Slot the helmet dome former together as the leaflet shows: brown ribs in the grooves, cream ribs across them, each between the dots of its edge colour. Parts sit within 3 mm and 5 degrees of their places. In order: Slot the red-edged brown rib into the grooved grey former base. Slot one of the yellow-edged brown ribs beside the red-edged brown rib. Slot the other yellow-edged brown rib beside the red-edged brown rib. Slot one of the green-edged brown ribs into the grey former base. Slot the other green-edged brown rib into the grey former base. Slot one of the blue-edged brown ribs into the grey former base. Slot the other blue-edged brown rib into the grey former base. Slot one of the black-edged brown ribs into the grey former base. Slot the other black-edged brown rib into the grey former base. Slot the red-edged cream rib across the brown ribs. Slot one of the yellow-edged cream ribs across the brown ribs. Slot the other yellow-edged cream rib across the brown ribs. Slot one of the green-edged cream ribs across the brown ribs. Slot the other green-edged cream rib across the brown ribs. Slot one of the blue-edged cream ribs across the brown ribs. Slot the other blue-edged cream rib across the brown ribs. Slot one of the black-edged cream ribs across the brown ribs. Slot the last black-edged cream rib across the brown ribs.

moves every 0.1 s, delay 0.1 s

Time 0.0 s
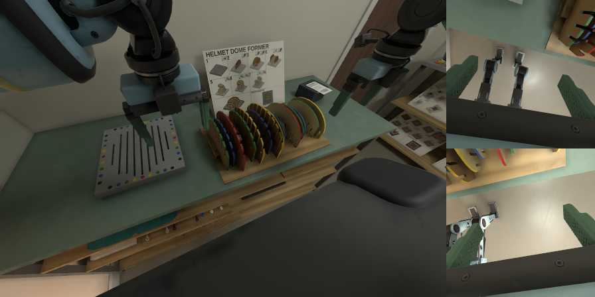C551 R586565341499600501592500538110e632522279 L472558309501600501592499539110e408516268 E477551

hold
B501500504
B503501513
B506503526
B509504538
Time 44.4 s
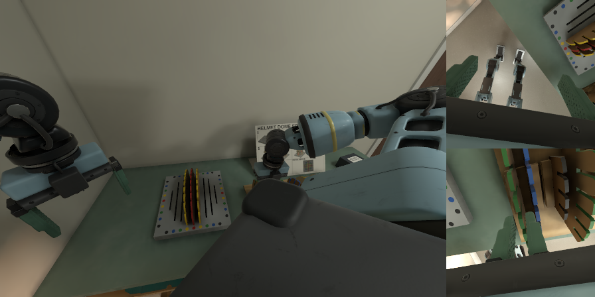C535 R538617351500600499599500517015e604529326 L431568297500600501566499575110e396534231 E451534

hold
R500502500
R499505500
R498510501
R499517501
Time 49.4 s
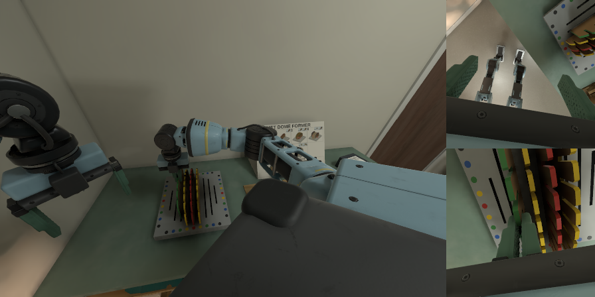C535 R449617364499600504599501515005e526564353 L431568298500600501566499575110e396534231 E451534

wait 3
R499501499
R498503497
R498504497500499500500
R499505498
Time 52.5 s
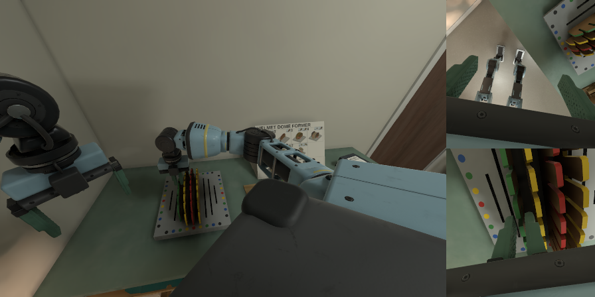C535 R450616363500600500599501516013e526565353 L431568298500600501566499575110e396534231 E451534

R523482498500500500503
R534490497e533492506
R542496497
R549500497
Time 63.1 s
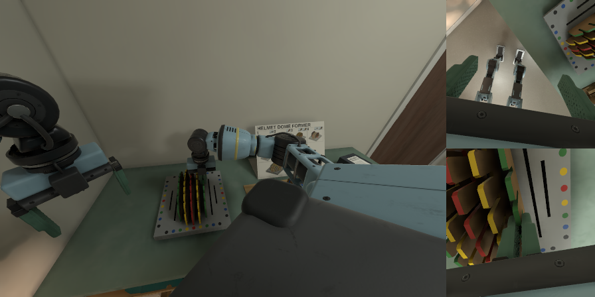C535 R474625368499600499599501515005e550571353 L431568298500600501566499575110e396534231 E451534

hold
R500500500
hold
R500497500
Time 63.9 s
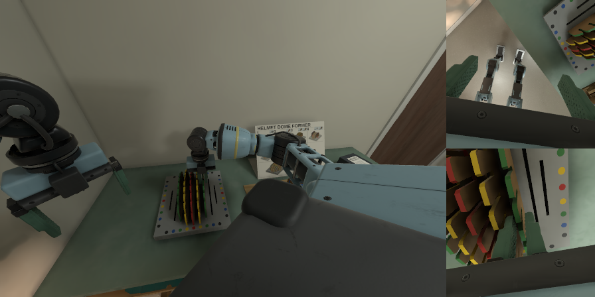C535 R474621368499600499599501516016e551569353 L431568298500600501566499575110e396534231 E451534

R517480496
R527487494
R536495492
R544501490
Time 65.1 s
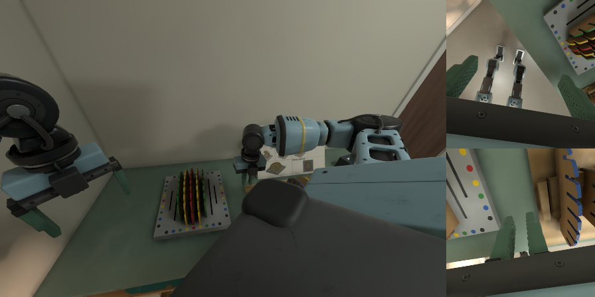C535 R526616356499600500599501517016e600543333 L431568298500600501566499575110e396534231 E451534

R540503491
R533505492
R525506495
R516508497
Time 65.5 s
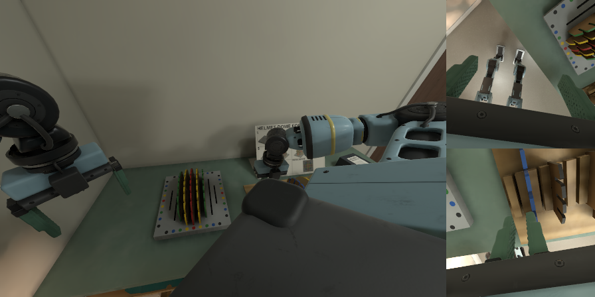C535 R543618352500600500599501517016e608534322 L431568298500600501566499575110e396534231 E451534

R507508499
R502505500
R500502500
hold
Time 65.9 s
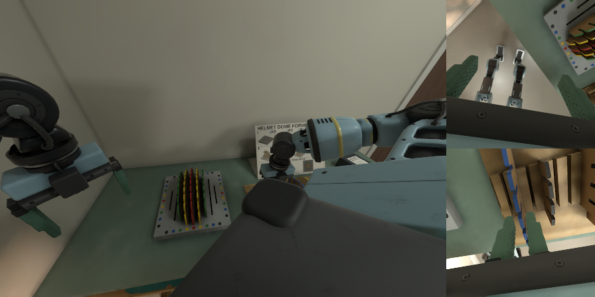C535 R545620352500600499599500517016e609533321 L431568297500600501566499575110e396534231 E451534

hold
R499502500
R499505500
R499511500501499500500
R499514501
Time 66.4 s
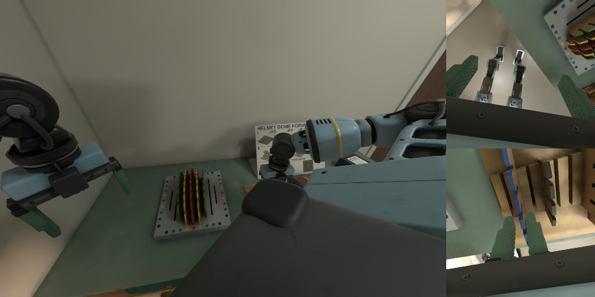C535 R544622352500600500598500517016e608534322 L431568298500600501566499575110e396534231 E451534

R500515500
R500514500
R500511500
R500507500
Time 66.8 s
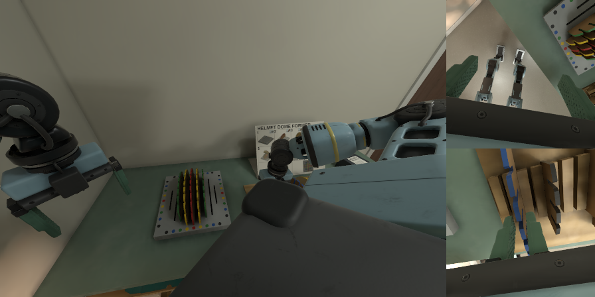C535 R544628352500600500598500518016e607536324 L431568298500600501566499575110e396534231 E451534

R500503500
hold
hold
R500500500500500500484
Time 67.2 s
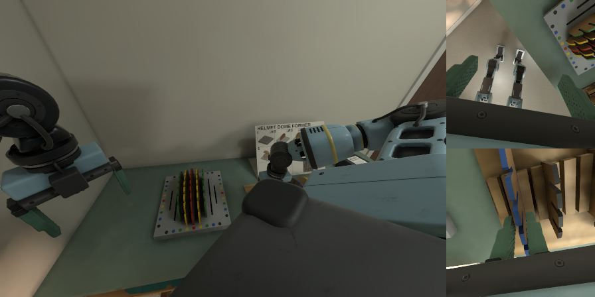C535 R544629352500600500598500518016e606536325 L431568298500600501566499575110e396534231 E451534

hold
hold
hold
R500498500
R500493500
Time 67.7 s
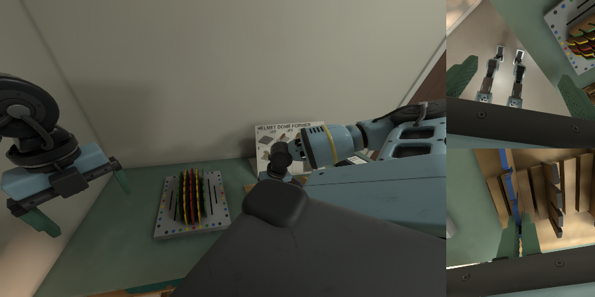C535 R544629352500600500598500518005e606536325 L431568298500600501566499575110e396534231 E451534

R499485500
R499475500
R494468501
R486466501e501503499
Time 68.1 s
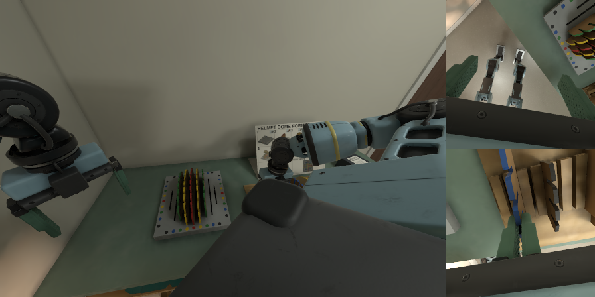C535 R543619352500600500598500518005e608533322 L431568298500600501566499575110e396534231 E451534

R477470503
R468477504
R460482505
R454483505501501500500
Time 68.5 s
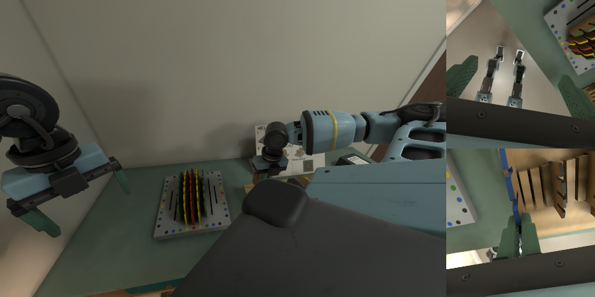C535 R533609353500600500598500518005e603540329 L431568297500600501566499575110e396534231 E451534

R450484505
R448484505
R448483505501500500500
R449483506
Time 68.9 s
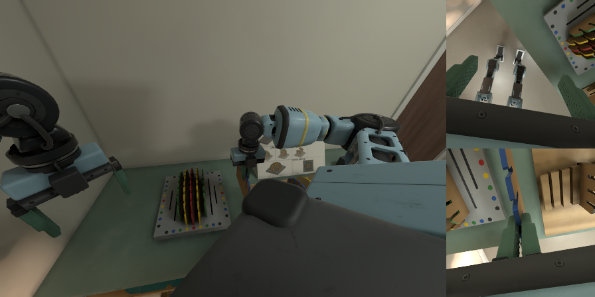C535 R512602355500600501599500517005e585554344 L431568297500600501566499575110e396534231 E451534

R449483506502500501500e445519524
R448483505e445513520
R448483505e444507516
R449484505501501500500e446497512
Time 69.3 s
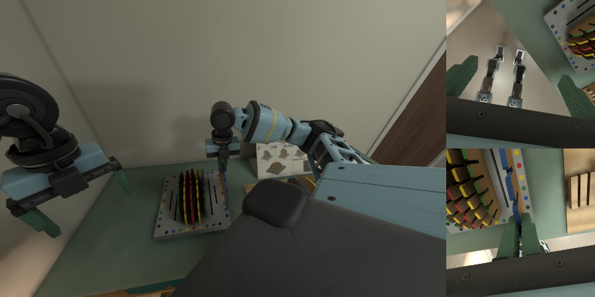C535 R490594358499600502599500516005e562560353 L431568297500600501566499575110e397533231 E451534

R449486505e450485509
R448488506502500501500e452479506
R448491506e452484502
R448495506501500501500e451492498
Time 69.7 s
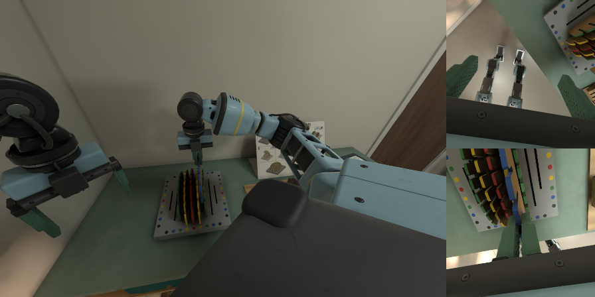C535 R468588360499600504599500516005e540554356 L431568297500600501566499575110e397534231 E451534

R452500505
R458504504
R467508504501500501500
R475517503
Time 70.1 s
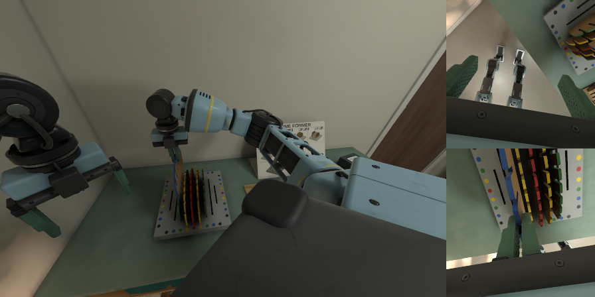C535 R448588362499600504599500515005e522553353 L431568297500600501566499575110e397534231 E451534

R484529502
R492540501
R498545501 L500500500
R500543500e504517498
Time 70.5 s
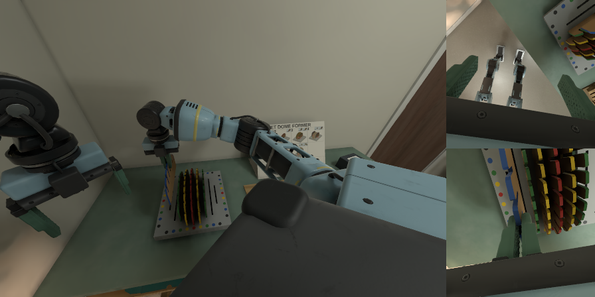C535 R442602363499600505599500515005e519560352 L431568297500600501566499575110e397534231 E451534

R501537500e503513498
R501529500
R501523499
R500514500
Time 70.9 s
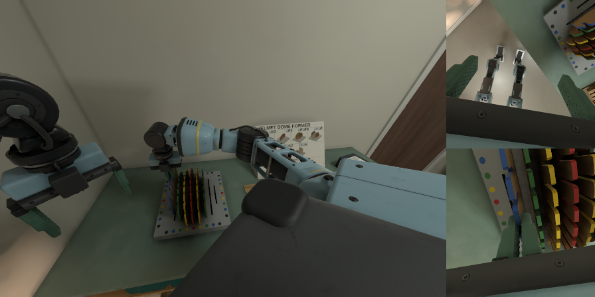C535 R442617363499600505599501515005e519566351 L431569298500600501566499575110e396534231 E451534

R500506500
R500502500
hold
hold
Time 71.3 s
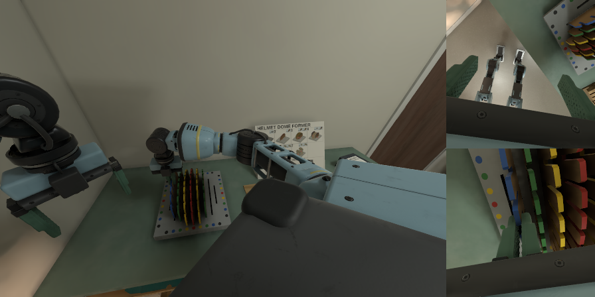C535 R442620363499600505599501515005e519567351 L431568298500600501566499575110e396534231 E451534

hold
R500501499
R500503498
R500505498
R500505499
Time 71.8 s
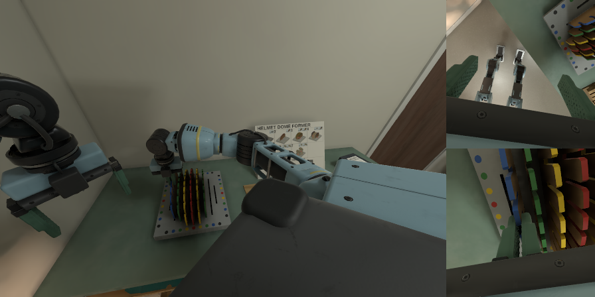C535 R442621362499600505599501515005e520567351 L431568298500600501566499575110e396534231 E451534

R500505499
R500504499
R500504497
R500502496
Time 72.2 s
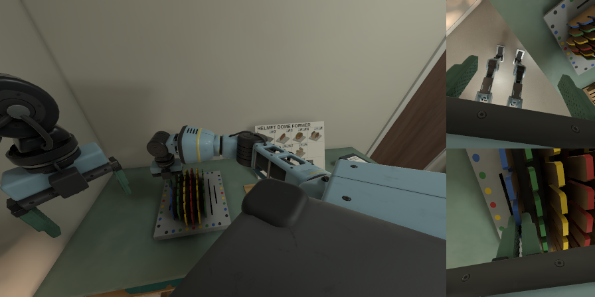C535 R442623362499600505599501515005e520568351 L431568298500600501566499575110e396534231 E451534

R500501496
R500502499499500499500
R500505500497500499500
R500506501496500500500
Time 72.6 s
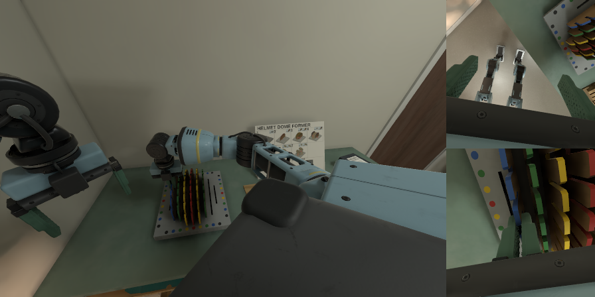C535 R442624361499600504599500515005e519569350 L431568298500600501566499575110e396534231 E451534

R500505501497500500500
R500505501497500499500
R500505500
R500505500
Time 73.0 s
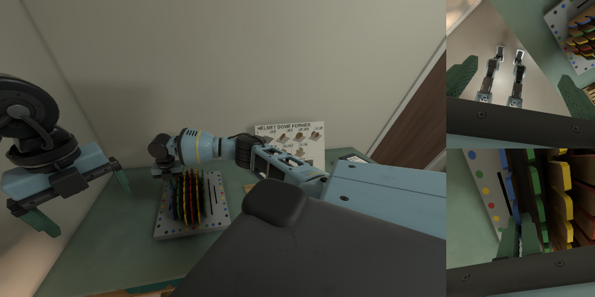C535 R442627362500600501599500515005e518570350 L431568298500600501566499575110e396534231 E451534

R500504500
R501504501
hold
R500501500
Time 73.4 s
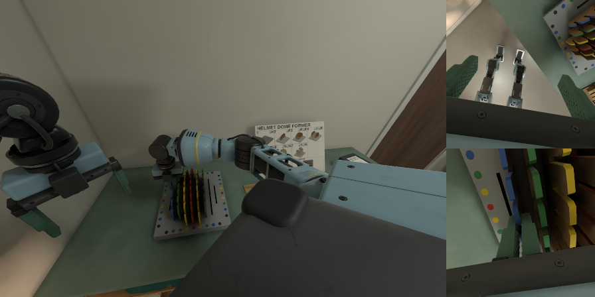C535 R442628362500600500599500515005e518570350 L431568298500600501566499575110e396534231 E451534

hold
hold
R500501500500500500510
R500501500500500500508
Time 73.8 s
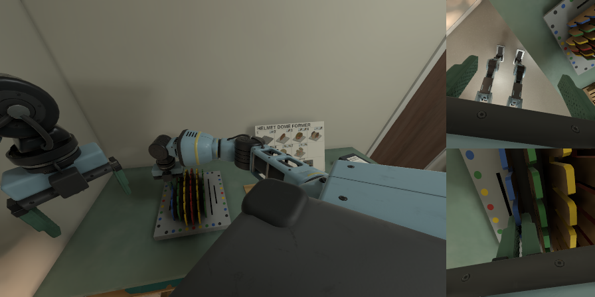C535 R442628362500600499599500515015e518571350 L431568298500600501566499575110e396534231 E451534

hold
hold
R500498500
R500494500
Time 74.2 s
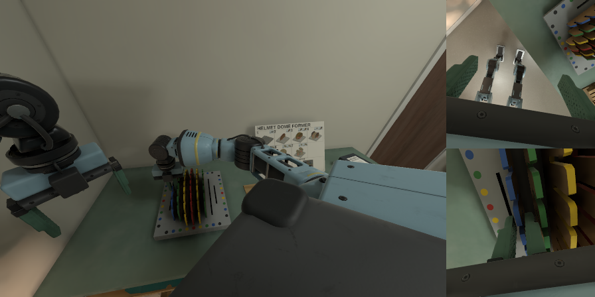C535 R441628362500600500599500516013e518571350 L431568298500600501566499575110e396534231 E451534

R501486500500500500503
R502476500
R505471500
R512473500e512486507
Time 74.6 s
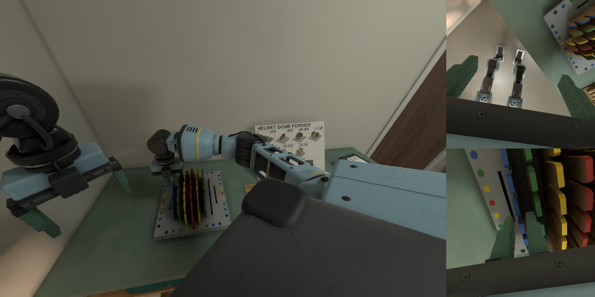C535 R443619362500600500599500515016e519567351 L431568298500600501566499575110e396534231 E451534

R520479500
R529488499
R538494499
R547499499
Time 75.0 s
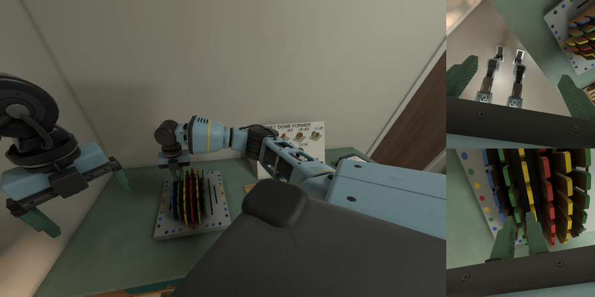C535 R455613362500600500599500516016e532564354 L431568297500600501566499575110e396534231 E451534

R552500499
R554501498
R554501498
R554502498
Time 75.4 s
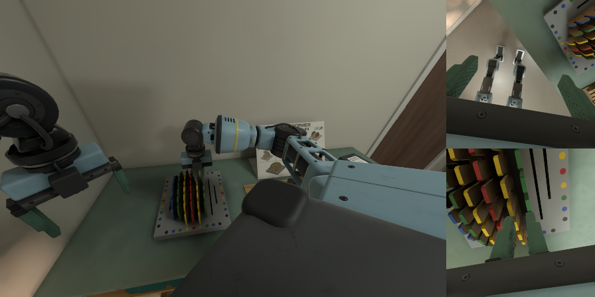C535 R477613361500600500599500515016e555563354 L431568297500600501566499575110e396534231 E451534

R554502499
R554502499
R554502498
R554502498
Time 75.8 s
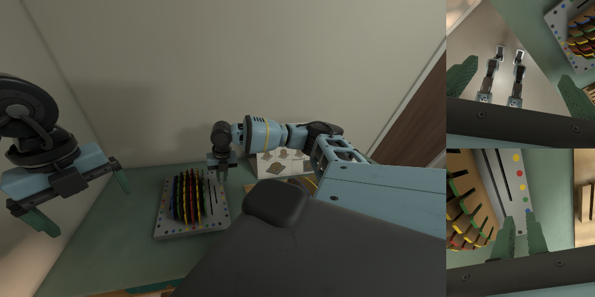C535 R503614360500600500599500516016e577558348 L431568297500600501566499575110e396534231 E451534

R554501499
R554501499
R554502499
R554502498e538477467
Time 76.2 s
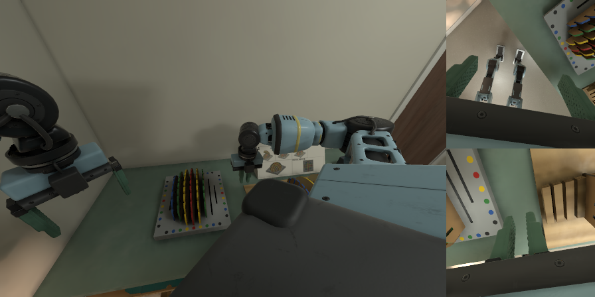C535 R524615360500600501599500516016e597548336 L431568297500600501566499575110e396534231 E451534

R554502498
R554501499
R554502498
R553501499
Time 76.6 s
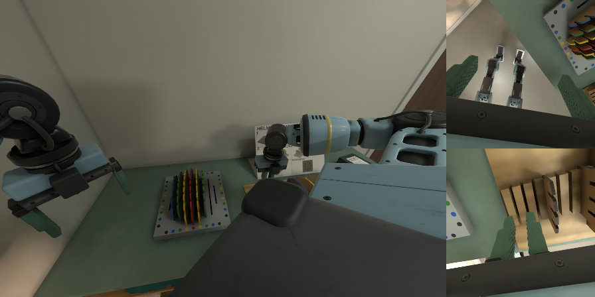C535 R550616360500600500599500516016e610538321 L431569298500600501566499575110e396534231 E451534

R554502499e519484463
R554502499e516487464
R551502499500499500500e513489468
R545501499e510491473
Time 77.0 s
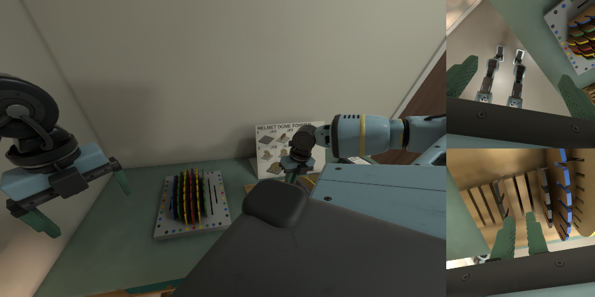C535 R570616359500600500599500517016e617531305 L431568297500600501566499575110e396534231 E451534

R538503499e507494480
R529506499e504497487
R520507500
R511508500
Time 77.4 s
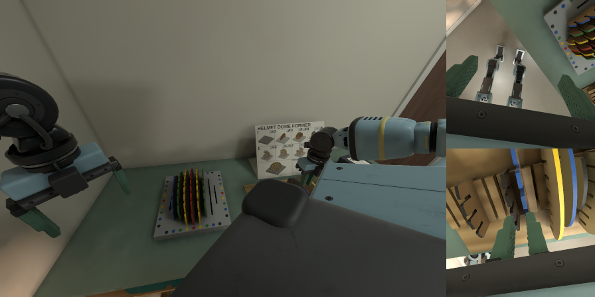C535 R583619358500600500599500517016e620530299 L431568297500600501566499575110e396534231 E451534

R503506500
R500503500
R500501500
hold
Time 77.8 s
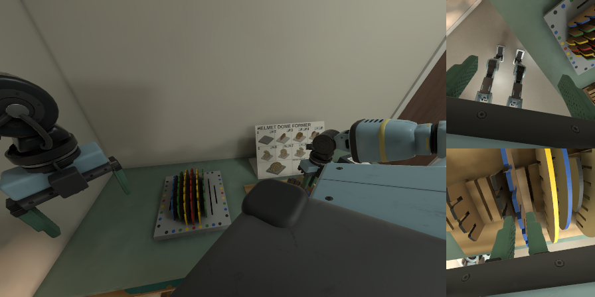C535 R584620359500600500599500517016e619530299 L431568297500600501566499575110e396534231 E451534

hold
R499504500
R498508501
R498515501
R499519501
R500516500
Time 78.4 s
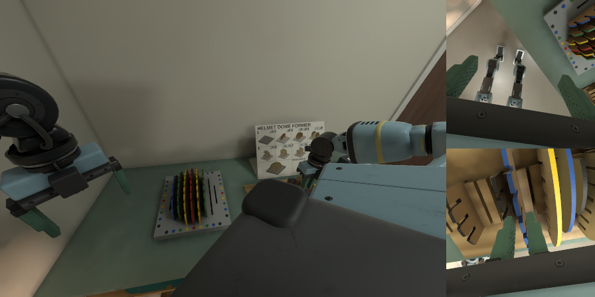C535 R583625359500600500599500517016e619532302 L431568297500600501566499575110e396534231 E451534

R500510500
R499505500
hold
hold
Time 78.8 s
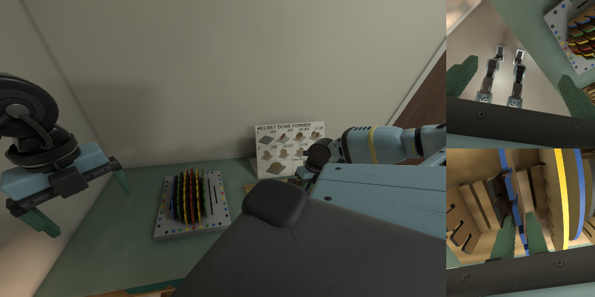C535 R583629359500600500599500517016e618532304 L431568297500600501566499575110e396534231 E451534

R501500500500500500484
hold
hold
hold
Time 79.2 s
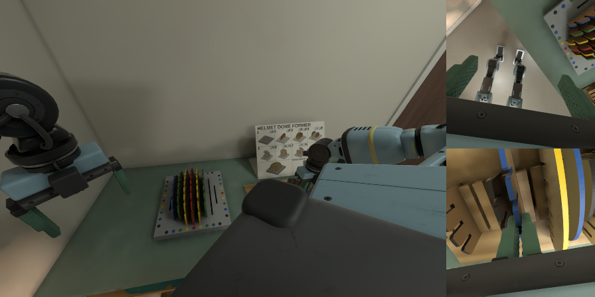C535 R583629359500600500599500517005e618532303 L431568297500600501566499575110e396534231 E451534

R500499500
R500495500
R500490500
R500480500e503497491
R499471500e504495487
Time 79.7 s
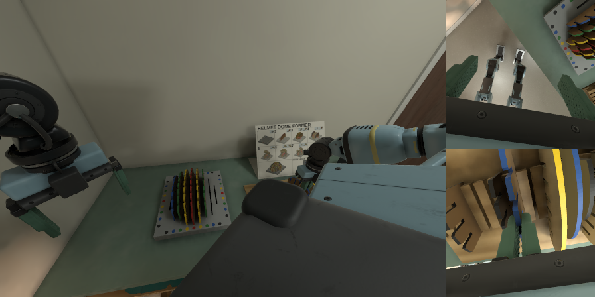C535 R583624359500600500599500517005e619531301 L431568297500600501566499575110e396534231 E451534

R500462500e504492485
R499458500e502491486
R498460501e501492489
R495468500e500494493
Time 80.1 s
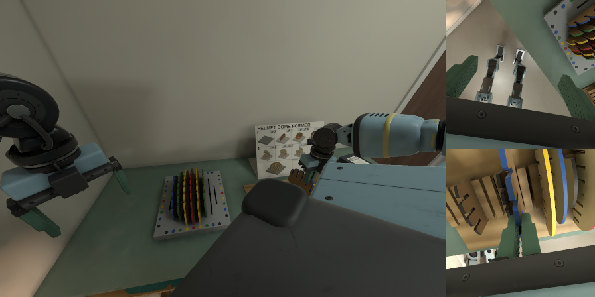C535 R583609359500600501599500517005e620528295 L431568297500600501566499575110e396534231 E451534

R487476499
R477484497
R465491496
R456496495501500500500
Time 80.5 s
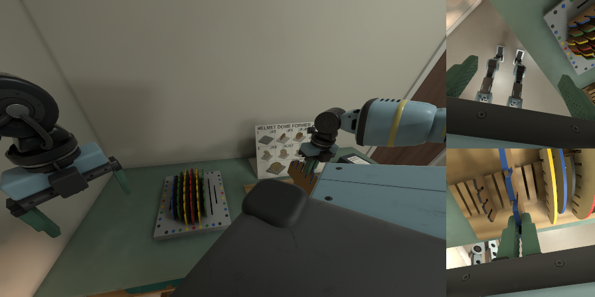C535 R576600358500600500599500517005e619526298 L431568297500600501566499575110e396534231 E451534

R450500493
R448501492501500501500e490511531
R447500492e487515535
R447500493e484517538
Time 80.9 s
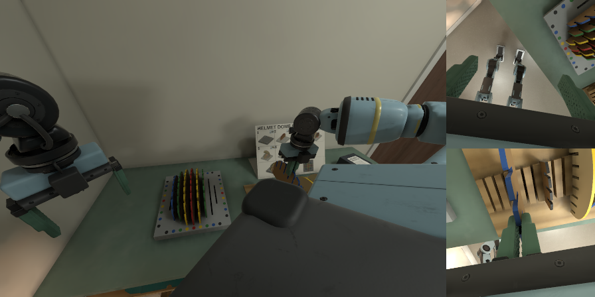C535 R554600355500600502599500517005e614530311 L431568298500600501566499575110e396534231 E451534

R447501494
R447502497501501500500
R448505502
R449509507501500501500
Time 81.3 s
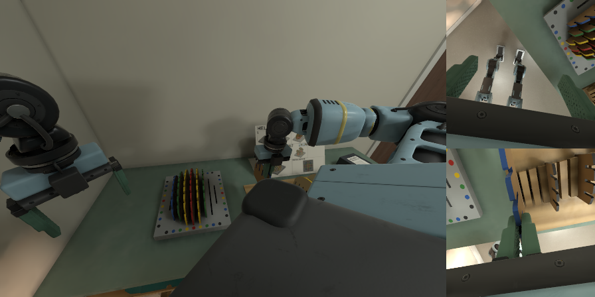C535 R532600353500600503599500516005e603540330 L431568297500600501566499575110e396534231 E451534

R449511513
R450512516
R451513516501500500500
R451513516502500500500
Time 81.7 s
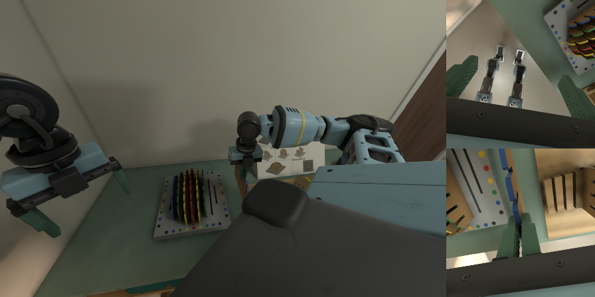C535 R510605359499600503599500516005e584556345 L431568297500600501566499575110e396534231 E451534

R451513517e452524520
R453513516
R458513514
R466515512
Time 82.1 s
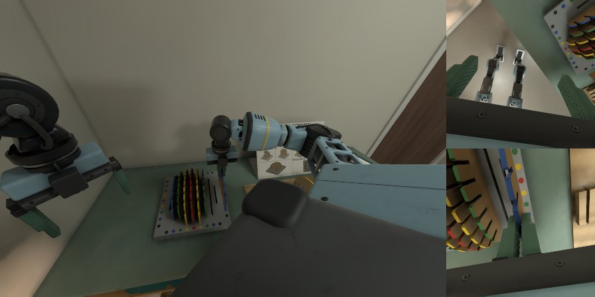C535 R488611366499600504599500515005e564565352 L431568297500600501566499575110e397534231 E451534

R477518509
R487518505
R495515502
R499510501
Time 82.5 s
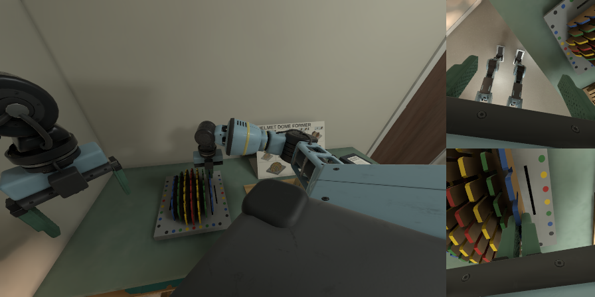C535 R481618368499600504599500515005e557569352 L431568297500600501566499575110e397534231 E451534

hold
hold
hold
R500501500
R500503500
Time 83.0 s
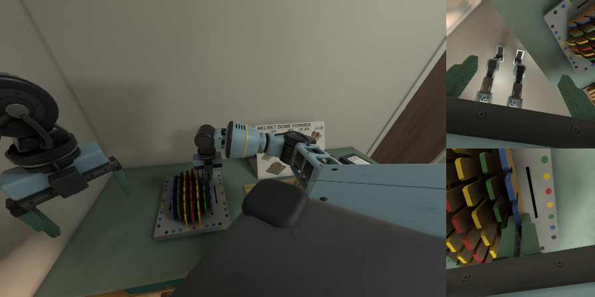C535 R480620369499600504599500515005e557570352 L431568297500600501566499575110e396534231 E451534

R500505499
R500505499
R500505499
R500504499
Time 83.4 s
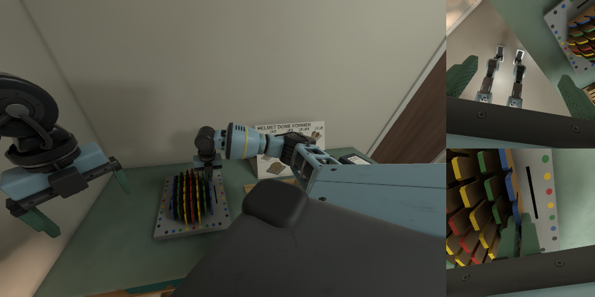C535 R480622368499600504599500515005e557570352 L431568297500600501566499575110e396534231 E451534

R501503497
R501501496
R501501497
R500503499498500500500
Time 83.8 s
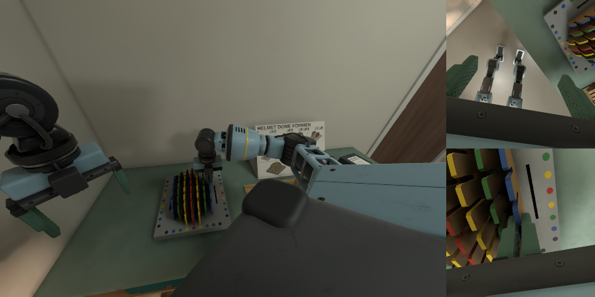C535 R481623367499600505599501515005e558571352 L431568297500600501566499575110e396534231 E451534

R500505500496500499500
R500506500496500499500
R500506500497500499500
R500506500
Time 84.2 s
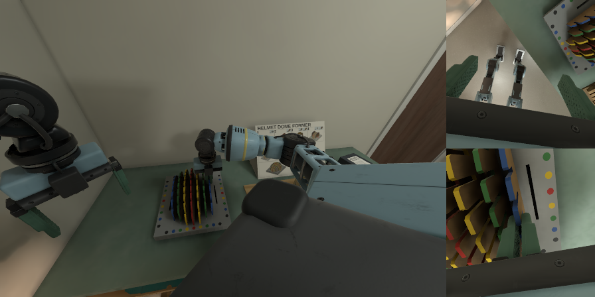C535 R480625368499600502599501515005e557571352 L431568297500600501566499575110e397534231 E451534

R500505500498500500500
R500505500
R500504500
R500503500
